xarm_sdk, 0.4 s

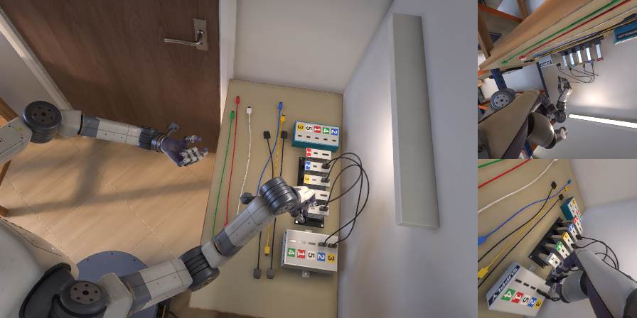R 554 -535 976, -20 -56 -80, 92 17 -35, 3, tips 12 37 124, 23 53 126, 5 56 125, -10 43 56, -22 42 51. L 592 -169 990, 28 -57 77, 32 81 49, 11, tips 15 -29 124, 15 -65 125, 6 -44 74, -10 -40 66, -21 -39 59. Base. Camera 207 -480 2000, 37 17 -91, 50 -86 4
right.set_servo_cartesian([554.1, -535.4, 976.1, -156.5, 29.1, 112.1])
right.set_gripper_position(25)
right.move_thumb(11.7, 37.0, 124.0)
right.move_index(23.2, 53.3, 126.4)
right.move_middle(5.3, 56.5, 125.0)
right.move_ring(-10.1, 43.3, 55.8)
right.move_little(-22.0, 41.9, 50.6)
left.set_servo_cartesian([591.7, -168.8, 989.7, 32.3, 24.1, -6.9])
left.set_gripper_position(95)
left.move_thumb(15.3, -28.5, 124.3)
left.move_index(15.0, -64.9, 125.0)
left.move_middle(5.9, -43.5, 74.3)
left.move_ring(-9.9, -40.3, 65.7)
left.move_little(-21.1, -39.4, 59.2)
base.move(0.0, 0.0, 0.0)

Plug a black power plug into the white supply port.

right.set_servo_cartesian([553.6, -536.8, 975.8, -156.2, 28.9, 112.1])
right.set_gripper_position(0)
right.move_thumb(18.3, 63.9, 112.1)
right.move_index(19.8, 37.3, 119.7)
right.move_middle(5.0, 43.7, 118.8)
right.move_ring(-9.8, 43.6, 55.4)
right.move_little(-21.6, 41.9, 50.6)
left.set_servo_cartesian([591.7, -169.1, 989.1, 32.3, 24.1, -6.9])
left.set_gripper_position(93)
left.move_thumb(15.5, -28.7, 124.2)
left.move_index(14.7, -65.0, 124.7)
left.move_middle(5.7, -43.7, 74.6)
left.move_ring(-10.0, -40.0, 65.1)
left.move_little(-21.6, -39.5, 58.5)
base.move(0.0, 0.1, 0.0)
